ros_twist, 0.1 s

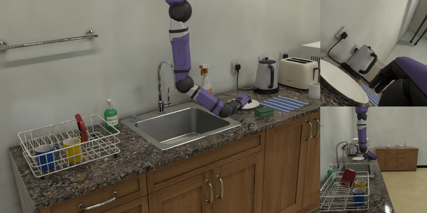R -420 14 57, -66 -30 -68, -62 -28 73, 35, tips 15 23 122, 21 73 123, 4 72 123, -13 73 119, -27 75 108. Base. Camera 994 1483 786, -47 -82 -34, -86 51 -6

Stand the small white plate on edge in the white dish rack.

twist: {linear: {x: -0.008, y: -0.096, z: -0.007}, angular: {x: -0.08, y: 0.09, z: 0.28}}
gripper: {position: 0.035}
thumb: {thumb_x: 0.000, thumb_y: 0.000, thumb_z: 0.000}
index: {index_x: 0.000, index_y: 0.000, index_z: 0.000}
middle: {middle_x: 0.000, middle_y: 0.000, middle_z: 0.000}
ring: {ring_x: 0.000, ring_y: 0.000, ring_z: 0.000}
little: {little_x: 0.000, little_y: 0.000, little_z: 0.000}
cmd_vel: {linear: {x: 0.000, y: 0.000}, angular: {z: 0.00}}
